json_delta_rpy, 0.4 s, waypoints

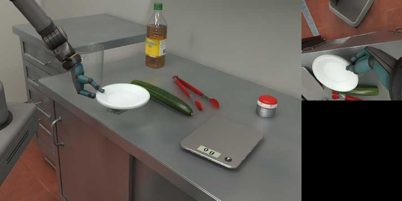R 321 -245 75, -24 -94 -26, 6 25 -97, 0, tips 12 33 104, 18 44 105, 3 44 105. Camera -614 -414 514, 90 1 -44, 3 -100 5

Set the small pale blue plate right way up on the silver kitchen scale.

{"arm": {"position": {"x": -52.2, "y": -152.7, "z": 1.4}, "rotation": {"roll": 0.0, "pitch": -0.1, "yaw": -0.5}, "thumb": {"thumb_x": 6.3, "thumb_y": 37.6, "thumb_z": -24.5}, "index": {"index_x": -2.4, "index_y": -22.9, "index_z": -14.0}, "middle": {"middle_x": 2.0, "middle_y": -12.9, "middle_z": -7.8}}}
